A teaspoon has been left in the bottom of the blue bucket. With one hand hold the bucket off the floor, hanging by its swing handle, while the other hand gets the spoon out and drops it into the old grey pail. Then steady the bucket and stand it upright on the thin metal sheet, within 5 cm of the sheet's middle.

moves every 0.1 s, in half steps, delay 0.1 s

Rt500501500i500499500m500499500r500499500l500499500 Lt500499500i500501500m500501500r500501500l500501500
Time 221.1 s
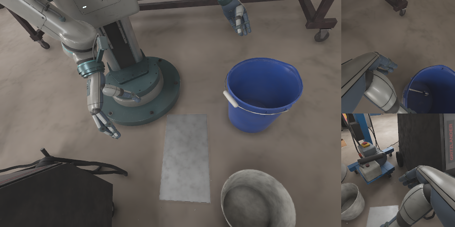C555 R451600317560579484458513410093t515490622i521603619m504605623r487605619l472601598e382492357 L555618420522571433447451431093t515510622i521397619m504395623r487394619l472398598e507494414

R500498500500498500500t500512500i500489503m500488500r500488500l500492504 L502500499497498500500t500488500i500511503m500512500r500512500l500508504
R500496500498496501500 L502500496494496499500
R498494501494492502500t500511500m500489500r500489500 L503500490489494498500t500489500m500512500r500511500
R497490502490488503500t500511500i500492502m500489500r500490499l501495502 L504500485482492498500t500493500i500508502m500504500r500509500l500505502
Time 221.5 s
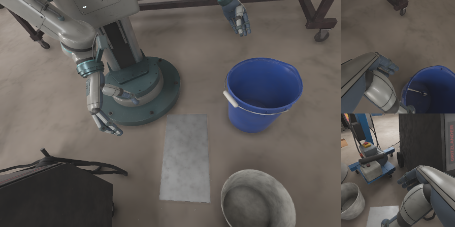C555 R451599317560579484461511408077t515501622i521593622m504594623r488594620l472594602e382491357 L555618419524568430449448432077t515499622i521407622m504407623r488406620l472406602e508494415

R498486504488484504500t500511500i500482501m500488500r500489500l501494502 L506498481476488497500i500506501m500505500r500504500l500506502
R498484504488480504500t500510500m500488500r500489500 L508498477472484498500t500497500m500505500r500504500
R497482502488478504500t500507500i500489500m500488500r500488500l500495502 L509500474469482498500t500498500
R496482505486478505500t500505500m500495500r500490500l500496502 L509500474469484498500t500498500l500497499
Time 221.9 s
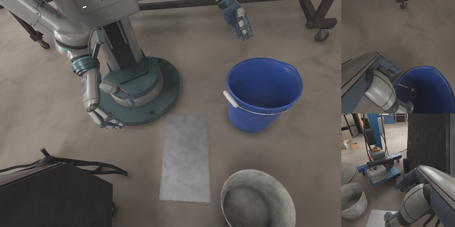C555 R450596318560579485473503404052t515512622i521577623m504582623r488582620l473589604e380490359 L557617415532554422454437437067t515494622i521413623m504412623r488411620l472411604e512495420

R496482505485478503500t500505500i500497500m500495500r500495500l500495502 L509500474469484498500t500500499i500501500l500500501
R495484503485480503500t500506500m500496500r500497500l500491502 L508500473468482496500t500495500i500504501m500502500e529520521
R497482502485480503500t500499500i500499500m500499500l500490502 L506500471468482496500t500499500i500501500m500501500
R498482504486478505500t501505498i500494499m500496499 L506500471470482496500t500494500i500503500m500502500
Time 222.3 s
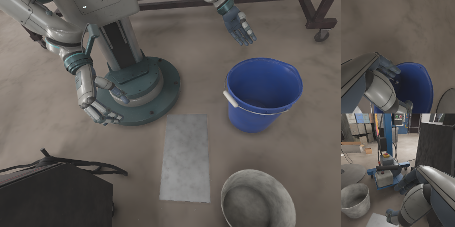C555 R450592319560579486489491401041t515518622i521574623m504575623r488575620l472581606e376488361 L559617409544533417460424449062t515492622i521415623m504414623r488412620l472411604e519498427

R496484505486478505500t500502500i500499500m500499500r500499500l500498500 L499498464473482497500t500501500i500498500m500499500
R496482505485478503500t500504500l500499500 L489496454474478499500
R495482503485478503500t500506499i500498500m500498500 L481492445478474501500
R497482502486478505500t501516496i499492499m500495499 L471488435481472501500
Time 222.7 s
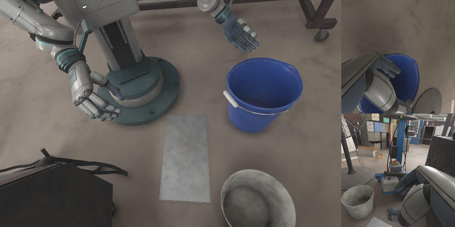C555 R449588320559580488506481402037t515521622i521572623m504573623r488574620l472576607e371487362 L559615400557516420466415459062t515491622i521414623m504413623r488412620l472412605e524503429

R497484502486480505500t500501500i500501500m500501500 L464486425482470503500
R498484504485480503500m500502500 L462486422484468502500
R496482505485478503500t499492502 L463484423485468503500e491512460
R495482503486478505500 L466486431486468505500
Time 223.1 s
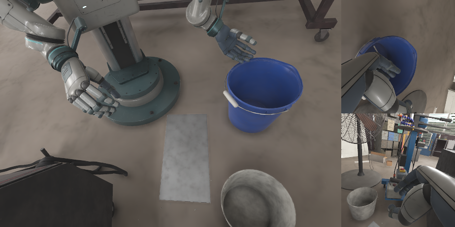C555 R448585321558580488522470407032t515525621i521572623m504573623r488574620l472576607e366486363 L552612384575507434476410464063t515492622i521413623m504413623r488412620l472412605e524505424

R495482503486478505500 L470484438486468508500
R498482504486478505500 L477482450488468511500
R498482504487478502500 L484480460489470513500
R497482502485478503500 L490480465489470513500
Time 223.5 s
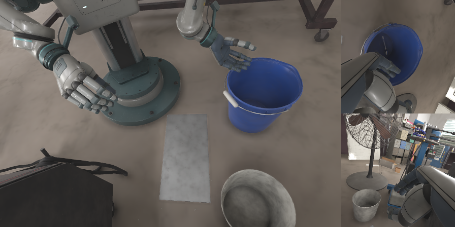C555 R447580322558581490540461417035t515522622i521573623m504573623r488574620l472576607e356487364 L546608372589508456493405469063t515492622i521413623m504413623r488412620l472412605e523507418

R495482503486478505500 L492480469490468514500
R496482505486480505500 L495480472490468514500
R498482504485478503500 L494478470490468514500
R497482502486478505500 L494480470490468514500
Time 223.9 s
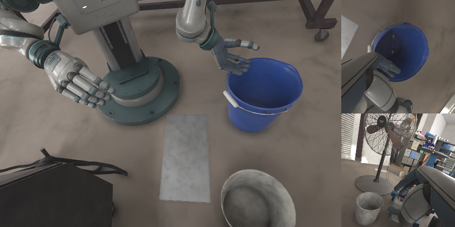C555 R447577323556582490553455428035t515522622i521573623m504573623r488574620l472576607e350489365 L545604367596514475508403475063t515492622i521413623m504413623r488412620l472412605e523508418

R495482503486480505500 L491480474490470514500
R496482505485478503500 L488478476492470516500
R498482504487478502500 L481478479492470516500
R497482502488478504500 L473478482491470519500
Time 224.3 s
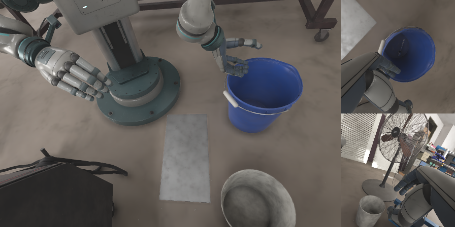C555 R446573323556583490565450443035t515522622i521573623m504573623r488574620l472576607e341493365 L542600362597525496524404485063t515492622i521413623m504413623r488412620l472412605e524510418

R498482504486478505500 L470478485491470519500
R496482505486478505500 L467478489491470519500
R495484503488480504500 L466478490493472517500
R497486502490484503500 L466478490493472517500
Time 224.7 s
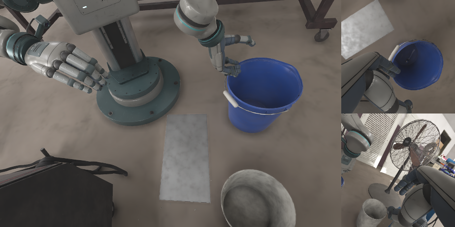C555 R445569324554583491575447460035t515522622i521573623m504573623r488574620l472576607e330503364 L535595360591539516539408499063t515492622i521413623m504413623r488412620l472412605e524510418

R498490501491488501500 L466478490492470520500
R498492501494490502500 L467478492492470520500
L470478492493474517500
L473482492493476515500
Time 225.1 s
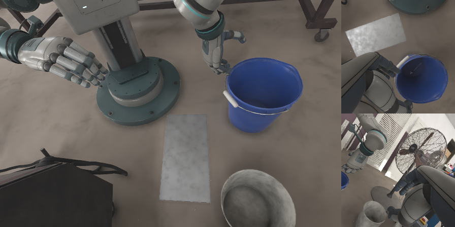C555 R445567324554584491579446470035t515522622i521573623m504573623r488574620l472576607e322514362 L527591358579552532551415514063t515492622i521413623m504413623r488412620l472412605e525511418

L479488495494482512500
L488492496496488508500
L493494497498494504500
hold
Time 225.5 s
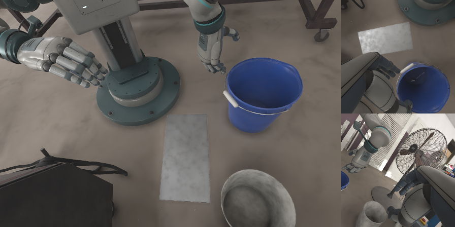C555 R445567325554584491579446470035t515522622i521573623m504573623r488574620l472576607e322516362 L523588357570560538555420523063t515492622i521413623m504413623r488412620l472412605e526512419

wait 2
R500502500 L500504500
R500510500e500510500 L500512500e496506498
R500522500e500522500 L500522500e496518498
R500532500e500532500 L500530500e500530500
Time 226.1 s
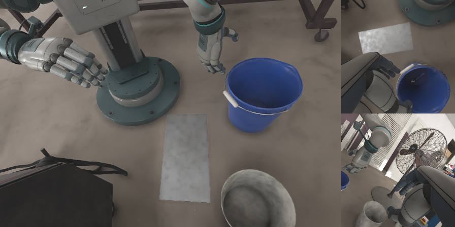C555 R445568325554584491579446470035t515522622i521573623m504573623r488574620l472576607e322516362 L522590357570560539555420524063t515492622i521413623m504413623r488412620l472412605e525512419

R500538500e500536500 L500538500e500538500
R500548500e502540499 L500548500e500544497
R500550500e502542499 L500550500e500546497
R500548500e502544499 L500548500e502546499
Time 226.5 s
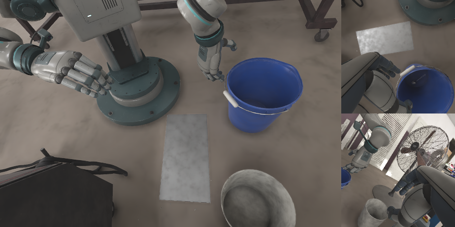C555 R445576325554584491579446470035t515522622i521573623m504573623r488574620l472576607e322524362 L522598357570560539555420524063t515492622i521413623m504413623r488412620l472412605e525520419

R500542500e500540500 L500542500e500542500
R500540500e500540500 L500540500e500540500
R500542500e500542500 L500542500e500542500
R500540500e500542500 L500538500e500540500
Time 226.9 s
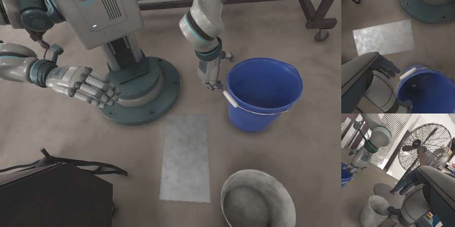C555 R445586325554584491579446470035t515522622i521573623m504573623r488574620l472576607e322533362 L522608357570560539555420524063t515492622i521413623m504413623r488412620l472412605e526530418

R500540500e500540500 L500540500e500540500
R500538500e500538500 L500538500e500540500
R500536500e500538500 L501538502e500538500
R500536500e500540500 L500538500e500538500
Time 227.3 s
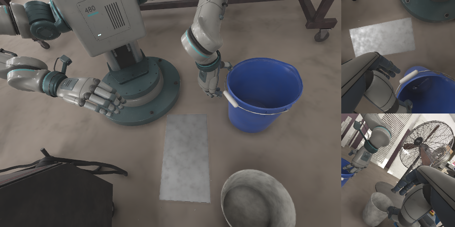C555 R445596325554584491579446470035t515522622i521573623m504573623r488574620l472576607e322544362 L522618358570560539555420524063t515492622i521413623m504413623r488412620l472412605e526541419

R500538500e500538500 L500538500e499538498
R500540500e500540500 L500538500e499540498
R500538500e500540500 L500538500e500540500
R500538500e500540500 L500538500e500540500
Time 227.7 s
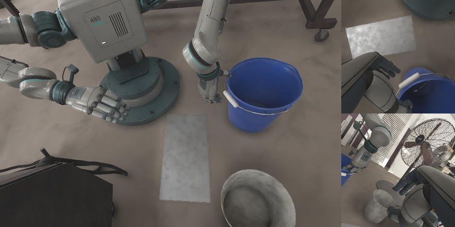C555 R445604325554584491579446470035t515522622i521573623m504573623r488574620l472576607e322551362 L523625358570560539555420523063t515492622i521413623m504413623r488412620l472412605e526547419

R500540500e500540500 L500540500e499540498
R500542500e500540500 L500540500e499540498
R500542500e500540500 L500542500e499542498
R500540500e500542500 L500540500e500542500
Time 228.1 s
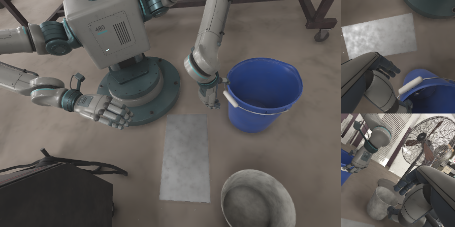C555 R445612325554584491579446470035t515522622i521573623m504573623r488574620l472576607e322559362 L522634358570560539555420523063t515492622i521413623m504413623r488412620l472412605e526556418

R500536500e498540501 L500538500e500540500
R500530500e498540504 L500532500e498536501
R500522500e498534504 L500522500e498528501
R500512500e498518501 L500510500e498516501
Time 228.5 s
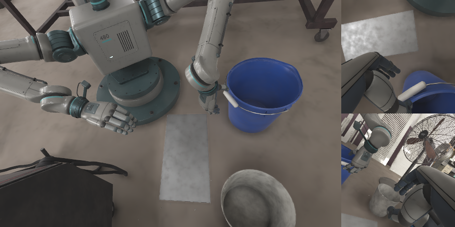C555 R445620325554584491579446470035t515522622i521573623m504573623r488574620l472576607e322568362 L522642358570560539555420523063t515492622i521413623m504413623r488412620l472412605e525564419

hold
hold
hold
hold
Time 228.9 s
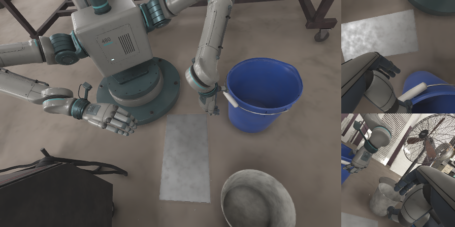C555 R445622325554584491579446470035t515522622i521573623m504573623r488574620l472576607e322571362 L522643357570560539555420524063t515492622i521413623m504413623r488412620l472412605e525566419

L501502502
R500500500 L507504503
L512510504
L523518508501498502500
L531524512
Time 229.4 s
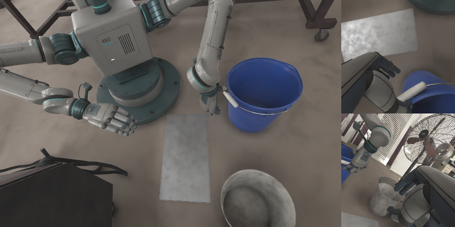C555 R445622325554584491579446470035t515522622i521573623m504573623r488574620l472576607e322571362 L524645358570560539555420523063t515492622i521413623m504413623r488412620l472412605e527567420

L538524515498500501500
L542522517498500501500
L536510516
L528494512
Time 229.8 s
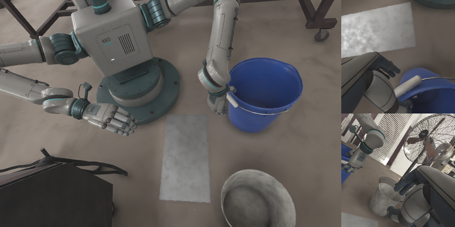C555 R445622325554584491579446470035t515522622i521573623m504573623r488574620l472576607e322571362 L532649361569561539556421524063t515492622i521413623m504413623r488412620l472412605e529570423

L519476509
L511462505
L508450504
L510442503
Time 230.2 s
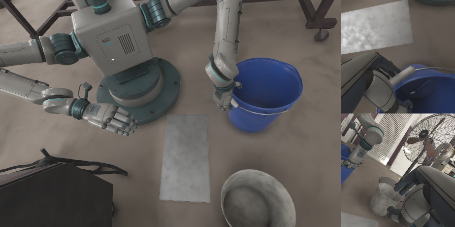C555 R445622325554584491579446470035t515522622i521573623m504573623r488574620l472576607e322571362 L536644363569561539556421524064t515492622i521413623m504412623r488412620l472412605e530567428

L513438505
L517434507
L525434511
L534432513m500502500
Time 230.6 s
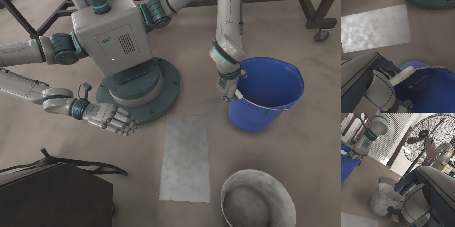C555 R445622325554584491579446470035t515522622i521573623m504573623r488574620l472576607e322571362 L540629365569561539556421524064t515492622i521413623m504412623r488412620l472412605e528562433

L542440517
L546444519i500501499
L552452522
L555462522i499500500
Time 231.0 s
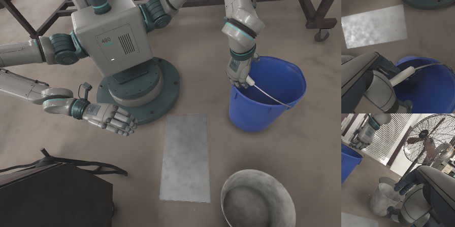C555 R445622325554584491579446470035t515522622i521573623m504573623r488574620l472576607e322571362 L547618368569561539556421524064t515492622i521413623m504413623r488412620l472412605e527560437

L552474522i500499500
L546484519
L536498516
L528510515m500499500
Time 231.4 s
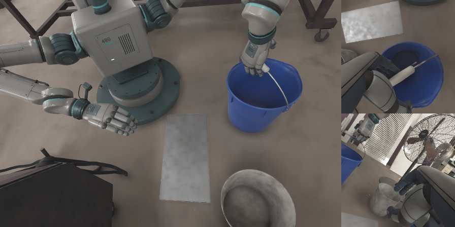C555 R445622325554584491579446470035t515522622i521573623m504573623r488574620l472576607e322571362 L559611373569561539556421524064t515492622i521413623m504413623r488412620l472412605e527559440

L521518512500500500500
L517526510m500499500
L514528510500500503500
L514524510499500506500t500495500i500508500m500505500r500504500l500504501
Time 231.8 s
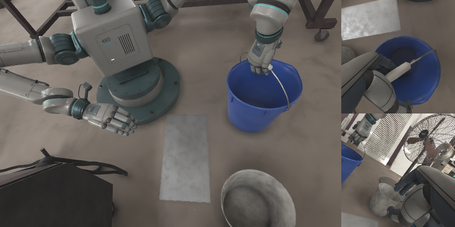C555 R445622325554584491579446470035t515522622i521573623m504573623r488574620l472576607e322571362 L564615376569561539556421524064t515492622i521413623m504413623r488412620l472412605e529561442

L512520506495500511500
L507516503493500515500i500508500m500505500r500504500
L504512502489502520500i500507500m500505500r500504500
L501508502489502523500i500506500m500505500r500504500
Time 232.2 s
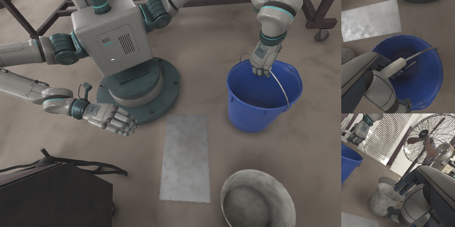C555 R445622325554584491579446470035t515522622i521573623m504573623r488574620l472576607e322571362 L566620377564567537562426527054t515488622i521420623m504417623r488416620l472415605e531565444

L500506500489500523500t500499500i500505500m500505500r500504500
L500506500489500523500t500497500i500504500m500505500r500505500l500495499
L500504500489500523500t500496500i500503500m500506500r500505500
L502504499489500523500t500496500i500504500m500506500r500505500
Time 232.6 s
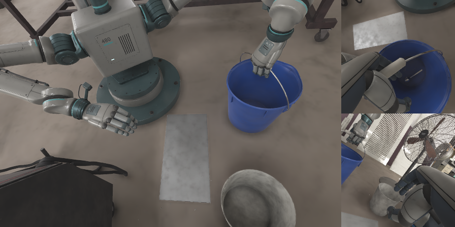C555 R445622325554584491579446470035t515522622i521573623m504573623r488574620l472576607e322571362 L566622377552580530574440532046t515486622i521426623m504423623r488420620l472415605e533569447

L502504499489502523500t500496500m500506500r500506500
L500502500489502525500t500497500i500503500m500506500r500506500
L501502502489500525500t500497500i500503500m500506500r500506500
L503502500489500523500t500496500i500503500m500506500r500506500
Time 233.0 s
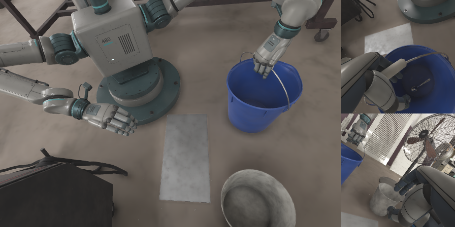C555 R445622325554584491579446470035t515522622i521573623m504573623r488574620l472576607e322571362 L565623377537590523583457535036t515481622i521430623m504430623r488427620l472411604e534572448

L503500500489500523500t500495500i500503500m500506500r500506500
L503500500489500523500t500495500i500503500m500506500r500506500
L506500501489500523500t500495500i500503500m500506500r500506500
L506498501491500521500t499495500i500503500m500506500r500506500
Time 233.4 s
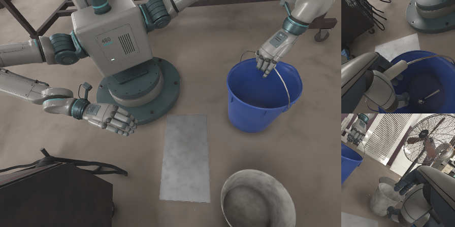C555 R445622325554584491579446470035t515522622i521573623m504573623r488574620l472576607e322571362 L565623376520597515589476538026t516477622i521433623m504438623r488435620l472411604e536575448

L504498502491500519500t499495500i500504500m500506500r500506500
L503500500492500516500t500495500i500504500m500506500r500506500
L503502500494500512500t500495500i500504500m500506500r500506500
L503500500496500508500t500495500i500504500r500506500
